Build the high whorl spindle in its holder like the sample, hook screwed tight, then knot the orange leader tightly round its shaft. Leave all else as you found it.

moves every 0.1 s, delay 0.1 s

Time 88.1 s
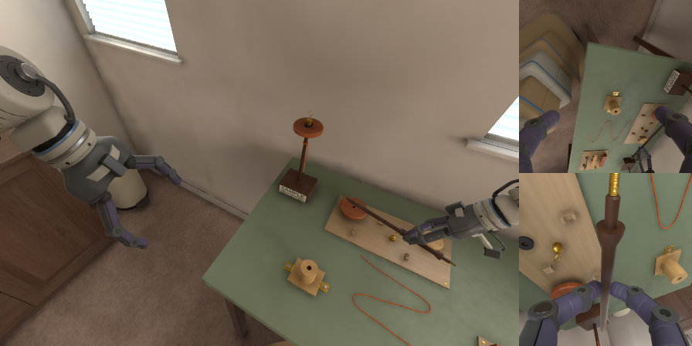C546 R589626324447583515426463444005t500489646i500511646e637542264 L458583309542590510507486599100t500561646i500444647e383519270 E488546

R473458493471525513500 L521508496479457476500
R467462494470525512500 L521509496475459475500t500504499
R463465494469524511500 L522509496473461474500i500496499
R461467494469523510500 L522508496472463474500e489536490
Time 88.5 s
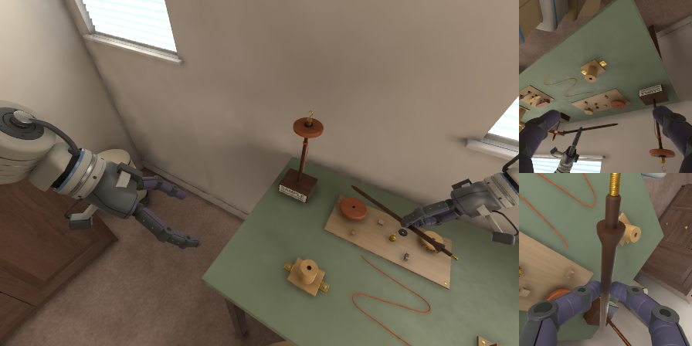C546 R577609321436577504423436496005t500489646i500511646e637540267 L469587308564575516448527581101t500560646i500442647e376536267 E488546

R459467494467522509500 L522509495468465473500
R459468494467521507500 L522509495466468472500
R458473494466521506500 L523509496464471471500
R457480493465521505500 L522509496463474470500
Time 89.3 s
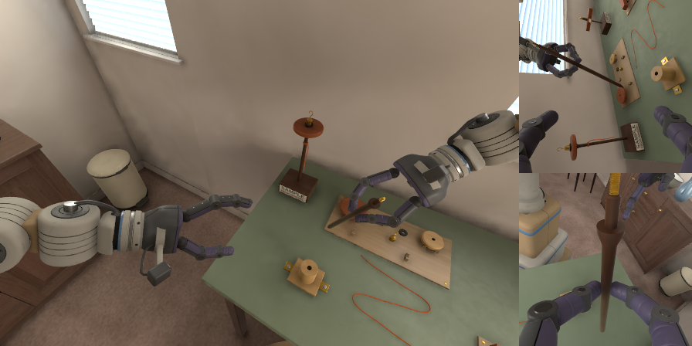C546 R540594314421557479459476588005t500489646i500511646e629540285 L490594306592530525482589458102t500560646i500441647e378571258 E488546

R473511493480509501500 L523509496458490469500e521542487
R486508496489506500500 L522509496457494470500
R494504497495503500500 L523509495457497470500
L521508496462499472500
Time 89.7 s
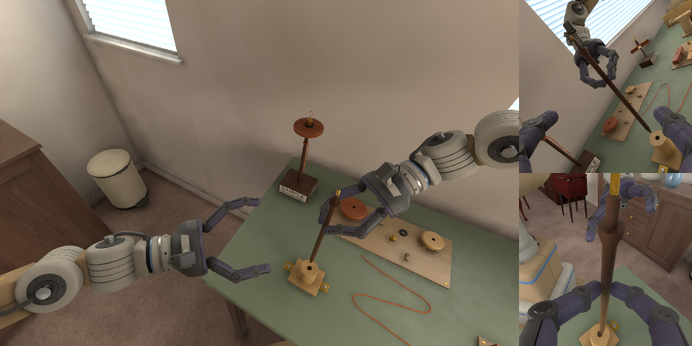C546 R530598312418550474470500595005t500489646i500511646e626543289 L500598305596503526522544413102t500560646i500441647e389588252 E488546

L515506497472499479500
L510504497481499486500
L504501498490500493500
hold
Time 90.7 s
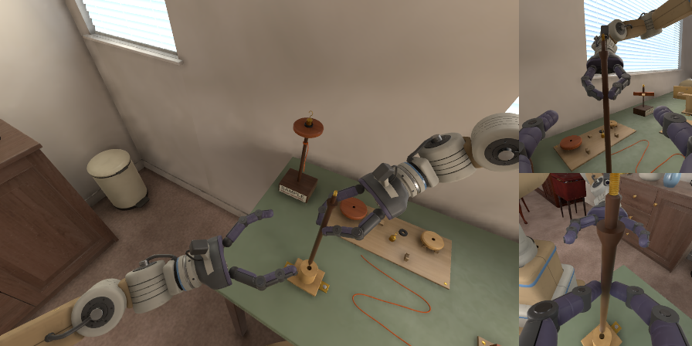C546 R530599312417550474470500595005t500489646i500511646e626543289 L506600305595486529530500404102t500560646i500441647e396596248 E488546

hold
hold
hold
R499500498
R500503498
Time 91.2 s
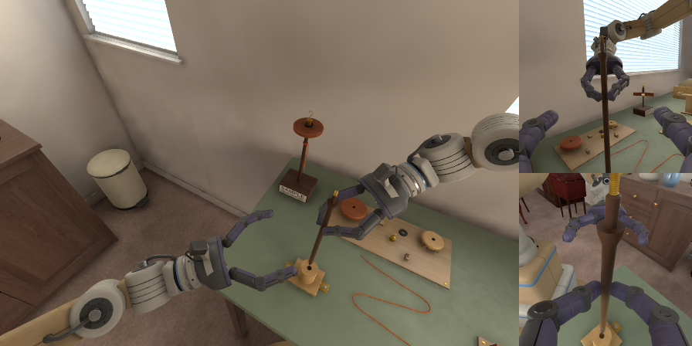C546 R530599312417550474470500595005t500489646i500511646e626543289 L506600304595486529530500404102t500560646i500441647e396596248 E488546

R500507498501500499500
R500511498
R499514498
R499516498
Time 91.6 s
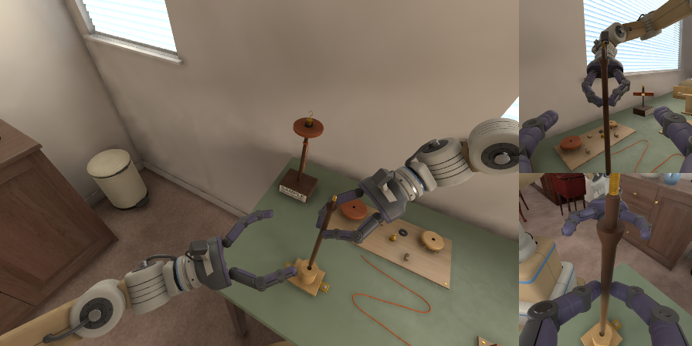C546 R530603312418551474470500595005t500489646i500511646e625544290 L506600304595486529530500404102t500560646i500441647e396596248 E488546

R500520499
R500521499
R500520498
R499518498
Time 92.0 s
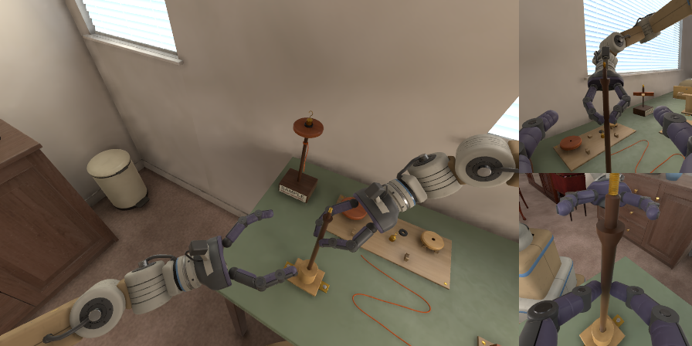C546 R530611312418551474470500595005t500489646i500511646e624547292 L506600304595486529530500404102t500560646i500441647e396596248 E488546

R499512499
R499506499
R500502499
hold
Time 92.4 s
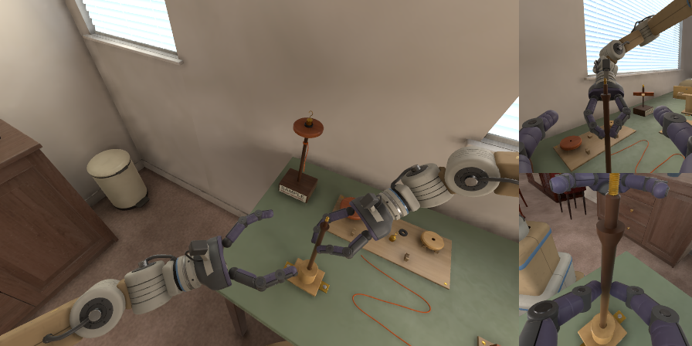C546 R530617311418551474470500595005t500489646i500511646e622550293 L506600304595486529530500404102t500560646i500441647e396596248 E488546

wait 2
Ri500483492
Rt500502500i500493498
Rt500480506i500519505
Rt500455505i500538505
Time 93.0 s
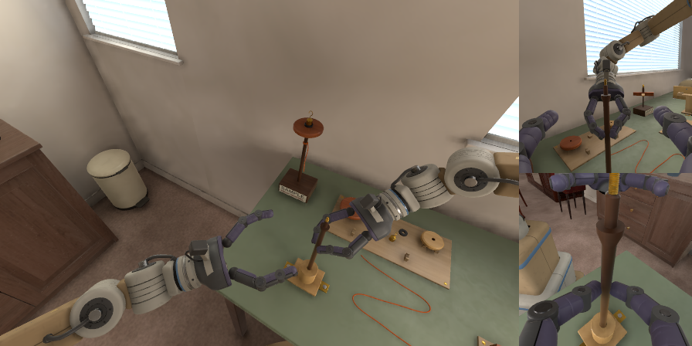C546 R531617312418551474470500595007t500488647i500511647e622550293 L506600304595486529530500404102t500560646i500441647e396596248 E488546

Rt500447501i500550502
Rt500462496i500545496
Rt500478494i500530494
Ri500516496
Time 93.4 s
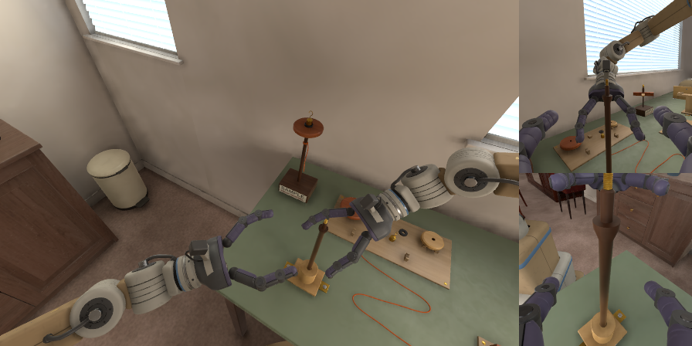C546 R531617312418551474470500595113t500433649i500563650e622550293 L506600304595486529530500404102t500560646i500441647e396596248 E488546

Rt500494498i500507498
hold
Rt500502500i500497500
R504495500t500513500i500488500
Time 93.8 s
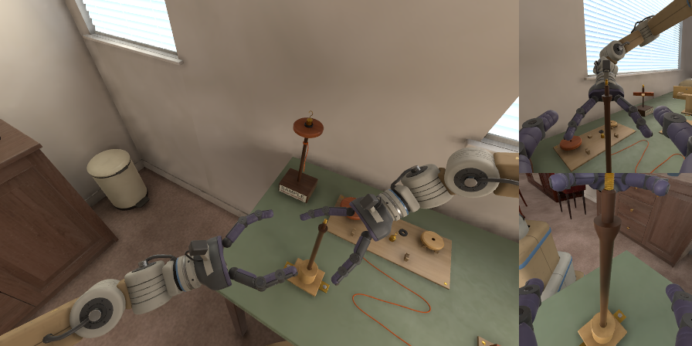C546 R531617312418551474470500595126t500425646i500573647e622550293 L506600304595486529530500404102t500560646i500441647e396596248 E488546

R512491503501500500500
R522488511506498498500i500494500
R530488519513495495500t500500501i500497501
R532493529522491490500t500496500i500499500
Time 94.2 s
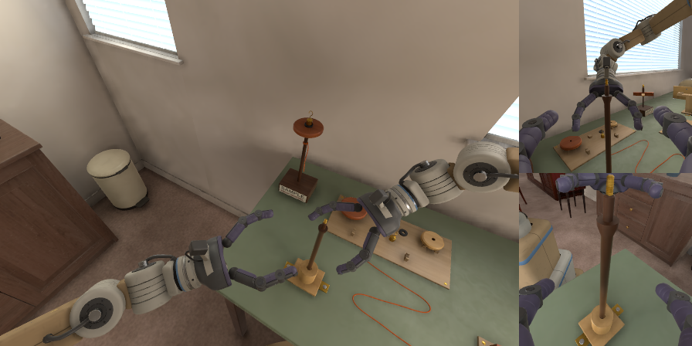C546 R538614315419554476468494595108t500438646i500562647e625546290 L506600304595486529530500404102t500560646i500441647e396596248 E488546

R529499536529487486500t500501499i500498499
R527504540533483482500t500504499
R527508541534480480500t500505500i500495500e487483516
R525513540532477478500t500501500i500500499e482484520
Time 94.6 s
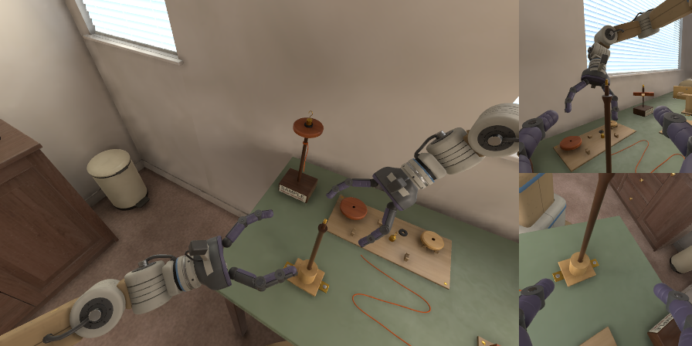C546 R551615332437577490446465576104t500439646i500560647e622539294 L506600304595486529530500404102t500560646i500441647e396596248 E488546

R524519538530476476500i500501500e481489521
R523524536527475475500e478495521
R523527536525473473500e474497523
R521527535521473472500
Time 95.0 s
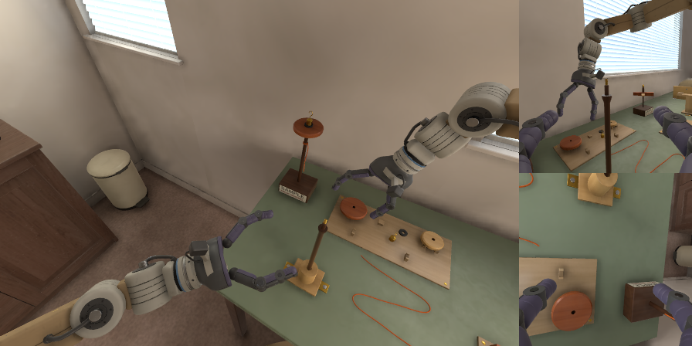C546 R563625349466594508412465534104t500439646i500560647e614536303 L506600304595486529530500404102t500560646i500441647e396596248 E488546

R519526532518475472500
R515521525514480477500
R510513517509486484500
R505506507504493491500
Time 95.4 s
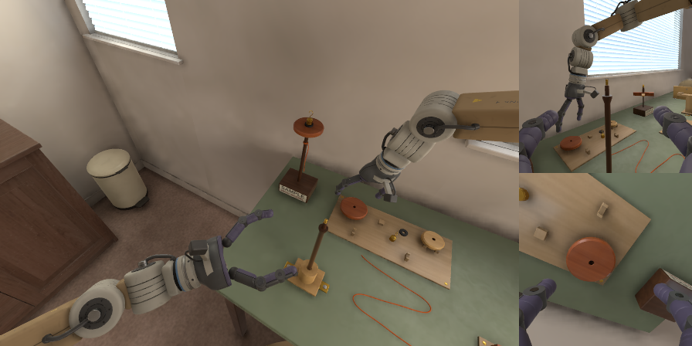C546 R571635362494597524400495497105t500439646i500560647e604537310 L506600304595486529530500404102t500560646i500441647e396596247 E488546

R501502502502497496500
hold
hold
R500504498t500504500i500497500
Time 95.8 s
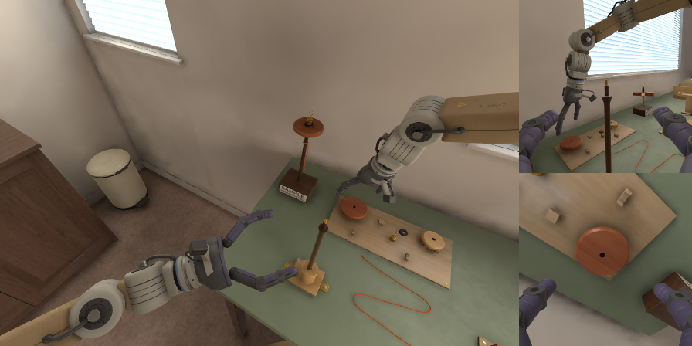C546 R572637363498597526400500493105t500439646i500560647e602538310 L506600304595486529530500404102t500560646i500441647e396596247 E488546

R501512498i500494501
R502523498t500512501i500482501
R502530498t500502501i500495501
R502532498t500510501i500484500e495528500
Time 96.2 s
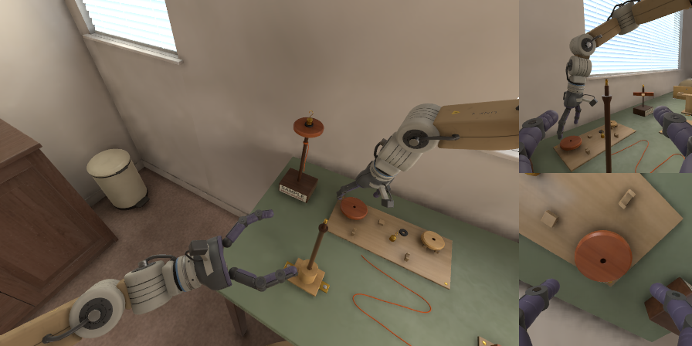C546 R573645363499597526400500493086t500447647i500550648e601544311 L506600304595486529530500404102t500560646i500441647e396596247 E488546

R501526499501500501500t500496499i500508499
R501518498
R499510498i500511499
hold
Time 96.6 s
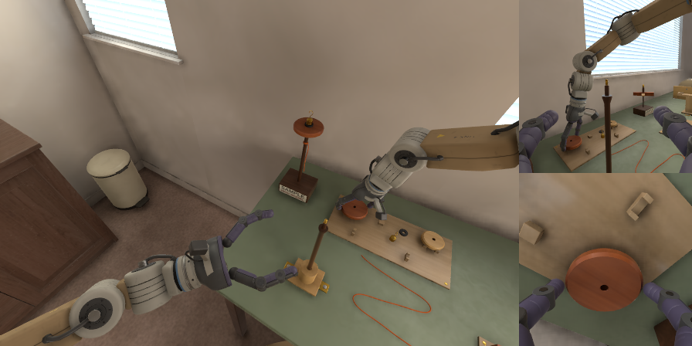C546 R574655363498597526400500493092t500445646i500554647e600551311 L506600304595486529530500404102t500560646i500441647e396596247 E488546

R499499499
R500498499
Rt500509500i500495500
Rt500515496i500488500
Rt500512497
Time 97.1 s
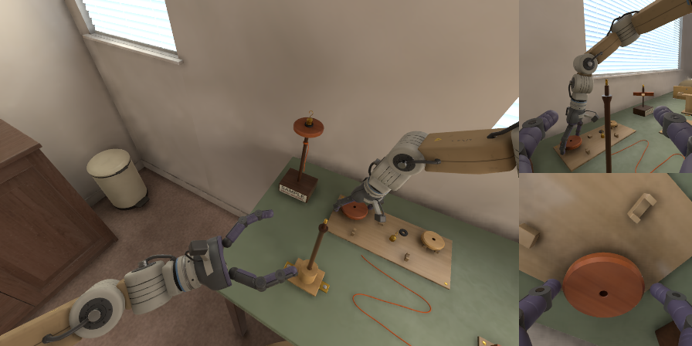C546 R574656363498596526400500493088t500449646i500554647e600551311 L506600304595486529530500404102t500560646i500441647e396596247 E488546

Ri500488494
Rt500497503i500492500
Rt500508503i500480500
Rt500520500i500470498
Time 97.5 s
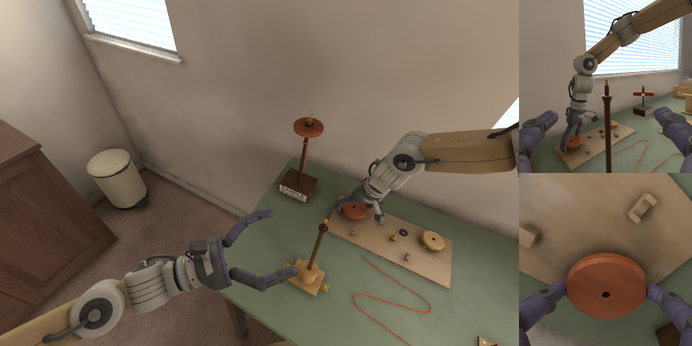C546 R574656363498596526400500493079t500451645i500547645e600551311 L506600304595486529530500404102t500560646i500441647e396596247 E488546

Rt500524498i500468496
Rt500529495i500464493
hold
Ri500463492
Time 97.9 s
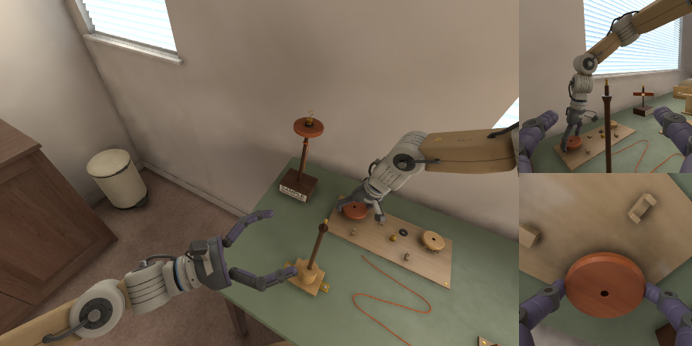C546 R574656363498596526400500493076t500453646i500546646e600551311 L506600304595486529530500404102t500560646i500441647e396596247 E488546

Rt500526496
hold
R499497499
R499492499
R499483499
R497470496
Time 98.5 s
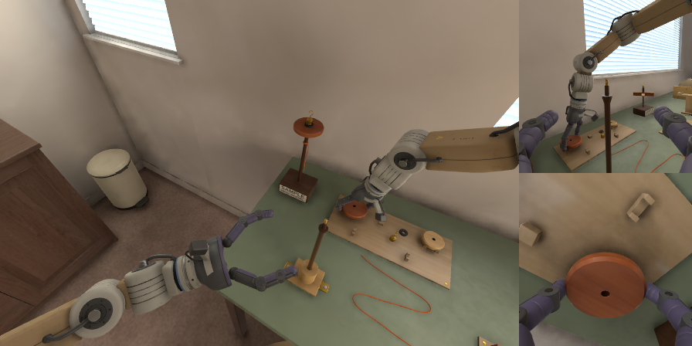C546 R573653363498596526400500493076t500453646i500546646e601549310 L506600304595486529530500404102t500560646i500441647e396596247 E488546

R494458492500499500500
R489448487499498500500
R485445483499497499500e508468497
R482442481499496499500
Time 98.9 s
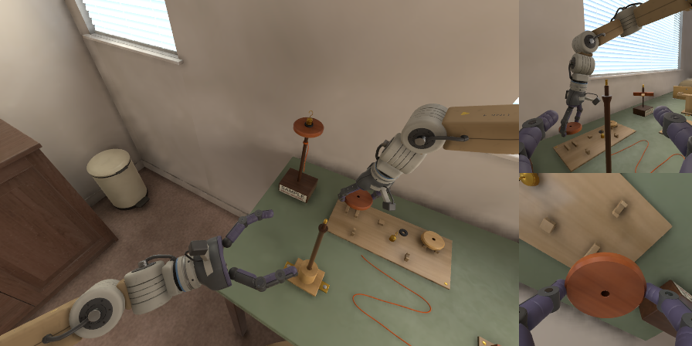C546 R569633358497596526401500490076t500453646i500546646e606538308 L506600304595486529530500404102t500560646i500441647e396596247 E488546

R482443479499496500500
R482443478499496500500
R480442477499496500500
R476447474499496499500e490463498
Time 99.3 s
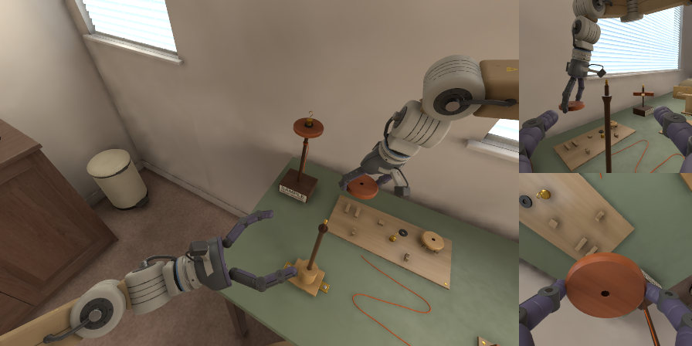C546 R562609349495596526401499484076t500453646i500546646e608526305 L506600304595486529529500404102t500560646i500441647e396596247 E488546

R472453469499496499500e484455497
R468457464499496500500e480455495
R466462460499496500500e477458494
R464467458498496500500e474464495
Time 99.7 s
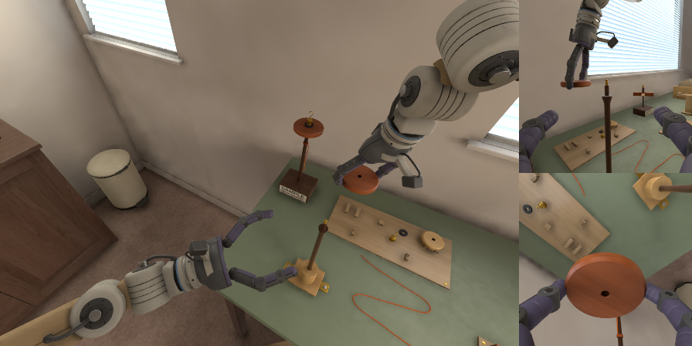C546 R549591335494596526402500478076t500453646i500546646e602507303 L506600304595486529529500404102t500560646i500441647e396596248 E488546

R464471458498496500500e472470497
R463482458499496500500e468476500
R464493458499496500500
R469502464498497500500
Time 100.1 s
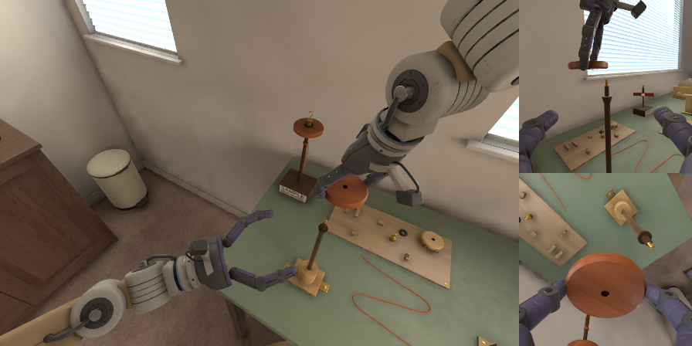C546 R534584318493597525404501473076t500453646i500546646e588496302 L506600304595486529529500404102t500560646i500441647e396596248 E488546

R476507472498498500500
R486508482
R494504491
R498501496
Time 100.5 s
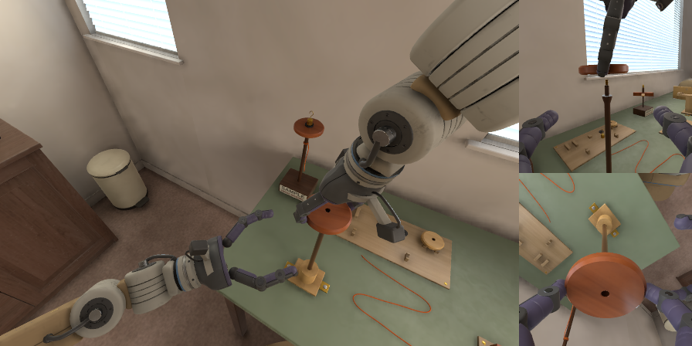C546 R528586311493597524404500471076t500453646i500546646e579495304 L506600304595486529530500404102t500560646i500441647e396596248 E488546

hold
hold
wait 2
R501500498501500499500
R502502498502500499500
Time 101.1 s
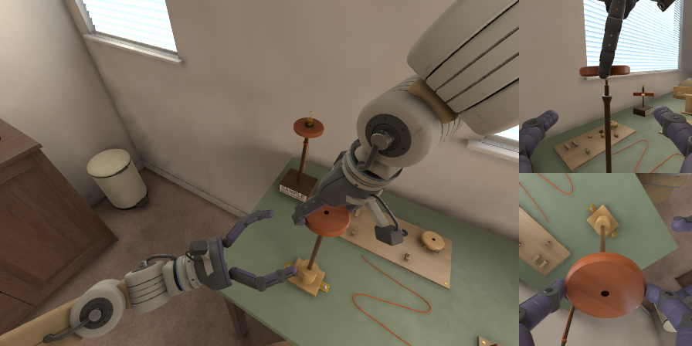C546 R527587310493597524404500471076t500453646i500546646e578495304 L506600304595486529530500404102t500560646i500441647e396596248 E488546

R502502498503500498500
R502503497
R501504498501500499500
R501504499
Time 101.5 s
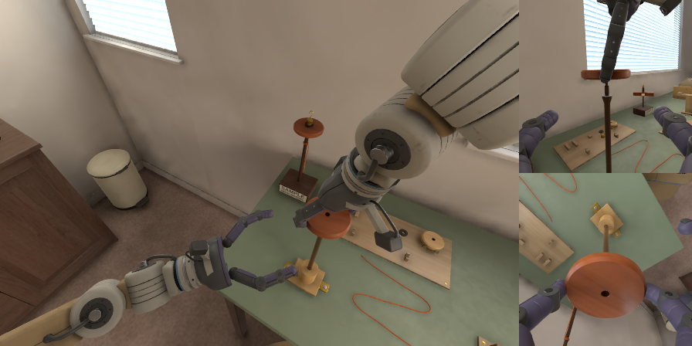C546 R528588310495596527404503471076t500453646i500546646e576495305 L506600304595486529530500404102t500560646i500441647e396596248 E488546

R501504499
R501505498
R500505498
R500504499
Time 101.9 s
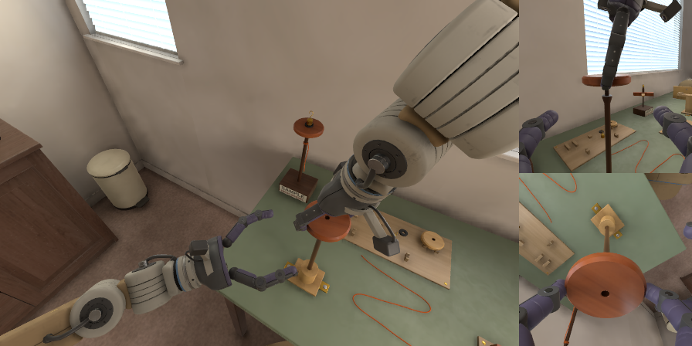C546 R529591310495596527404503471076t500453646i500546646e575497306 L506600304595486529530500404102t500560646i500441647e396596248 E488546

R500504499
R500504499
R500504499
R500505499
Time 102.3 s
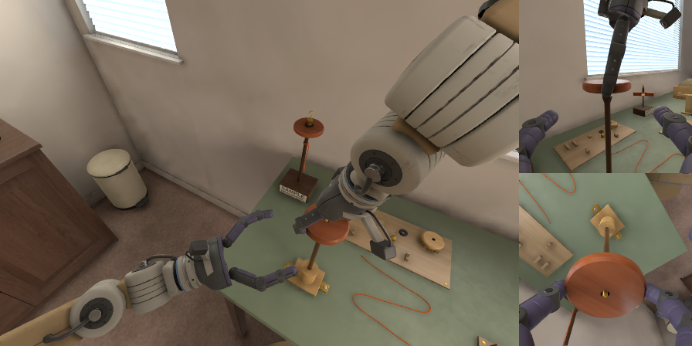C546 R529593310495596527404503471076t500453646i500546646e574498308 L506600304595486529530500404102t500560646i500441647e396596248 E488546

R500505499
R500503499
R500502499
hold
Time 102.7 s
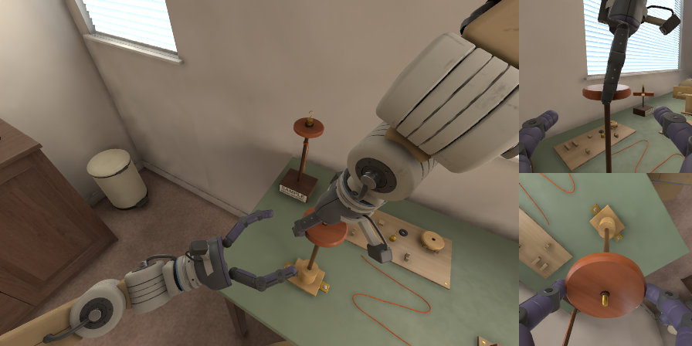C546 R529596310495596527404503471076t500453646i500546646e573500309 L506600304595486529530500404102t500560646i500441647e396596248 E488546

R501500498
hold
hold
hold
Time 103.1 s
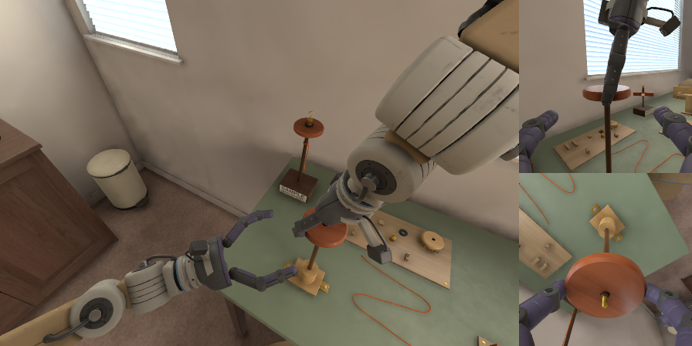C546 R529596310496596527404504471076t500453646i500546646e573500309 L506600304595486529530500404102t500560646i500441647e396596248 E488546

R500499499
Ri500462493
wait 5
R500499499
Rt500519498i500472497
Rt500505500i500492500
Rt500499500i500501500
Rt500496500i500503500
Rt500495500i500505500
Rt500493500i500507500
Rt500495500i500505500
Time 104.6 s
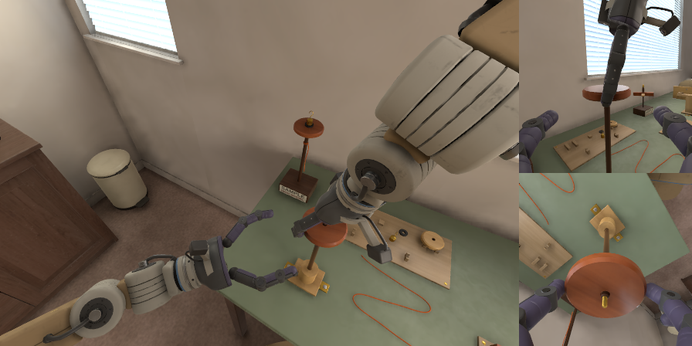C546 R529596310495596527404503471086t500448646i500551647e573500309 L506600304595486529530500404102t500560646i500441647e396596248 E488546

Rt500498500
hold
hold
R500497499
R500492499
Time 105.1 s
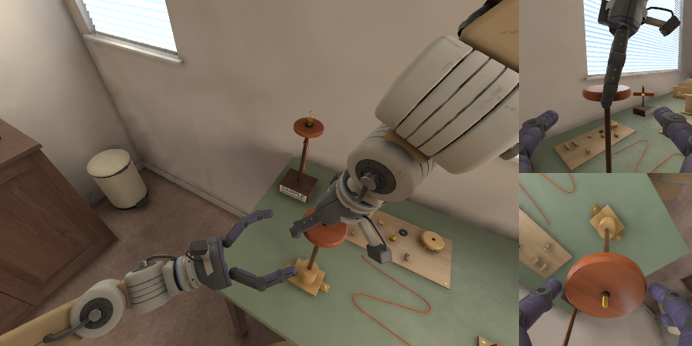C546 R529596310495596527404503471092t500445646i500554647e573500309 L506600304595486529530500404102t500560646i500441647e396596248 E488546

R502486499501499500500
R509479502500497499500
R518476506499493498500t500509500i500493500
R533482513498488496500t500514496i500488498e548500486
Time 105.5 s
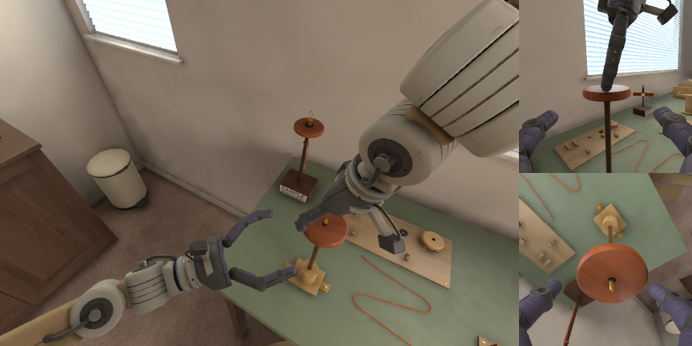C546 R532588312495596526406505466089t500447646i500553647e582496305 L506600304595486529529500404102t500560646i500441647e397596248 E488546

R545492518497484495500i500488496e554506483 L502499500t500497500i500501500
R548505520497481495500t500506496i500487489e552516485 L506498501t500493501i500507501
R549516520497480495500t500505495i500487486e546528490 L512497503t500498500i500501500
R548526520497479494500t500511490i500489489e541533493 L522496506t500496500i500505501
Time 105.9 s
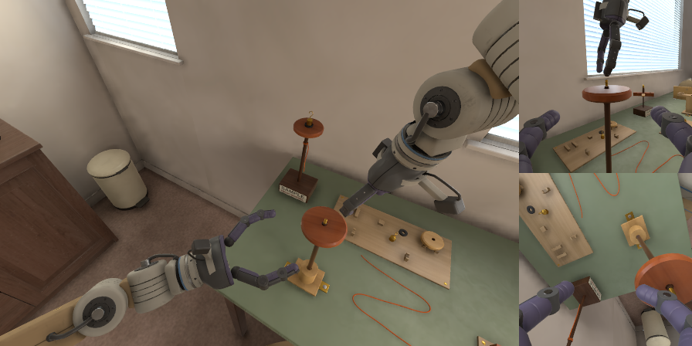C546 R552589320495598520419508442058t500461641i500535636e605503298 L508600305595486529529500404094t500555647i500445647e398597249 E488546

R548531519497479494500t500511489i500491494 L530495509t500502499i500498499
R546533519498479495500i500497498 L532495509
R545533519498479495500i500497499 L530495508t500503500
R545533519498479495500t500502500i500499500 L524495506i500499500
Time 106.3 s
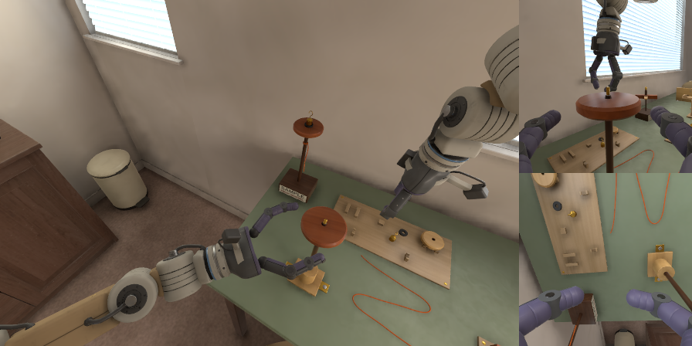C546 R570602328496599514438509422039t500472630i500527631e615515295 L520598309595486529529500404096t500557646i500443647e407598253 E488546

R544533519498479495500t500496505i500492498 L518496504
R544535518497478496500t500499502i500499500e509526498 L511497502
R542538517497478496500t500502498e505528502 L506498500t500492500i500508500
R536542515498479497500e498526507 Lt500487500i500512500
